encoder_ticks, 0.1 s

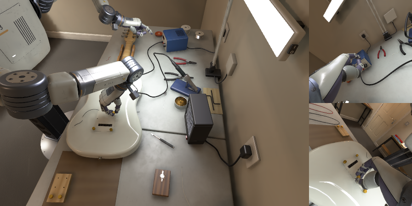R joints 90 5 -110 70 113 -105 -155, 490 -49 96, 0 0 -100, -79 -62 0, 3, tips 15 36 125, 24 54 125, 7 55 125, -10 43 56, -22 42 51. L joints 44 98 -76 135 4 -63 106, 430 464 138, 32 20 -93, -79 -48 -37, 0, tips 33 -78 94, 29 -110 121, 5 -40 64, -10 -37 59, -22 -37 54. Torso joints 641. Base. Camera 791 -405 716, -19 58 -79, 95 31 0
3071,2104,792,2842,3331,858,286,3,15,36,125,24,54,125,7,55,125,-10,43,56,-22,42,51,2550,3167,1186,3584,2099,1326,3252,0,33,-78,94,29,-110,121,5,-40,64,-10,-37,59,-22,-37,54,641,0,0,2048

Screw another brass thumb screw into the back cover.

3063,2101,790,2835,3325,862,282,0,15,45,122,23,51,124,6,50,123,-10,43,56,-22,42,51,2550,3167,1186,3583,2099,1327,3252,0,33,-78,95,29,-111,121,5,-40,64,-10,-37,59,-22,-37,54,641,0,0,2048
